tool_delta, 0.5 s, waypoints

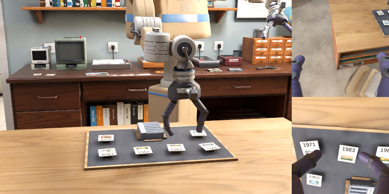R 114 326 896, 6 100 2, -99 6 -16, 66, tips 0 -42 146, 0 41 147. L 583 104 1437, -7 68 -73, -100 -10 1, 126, tips 0 75 146, 0 -74 147. Base. Camera 1256, 0 25 97, 100 0 0

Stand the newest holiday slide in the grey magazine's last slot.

R484521532494489512501t500500500i500500500 L500500500 B500500500
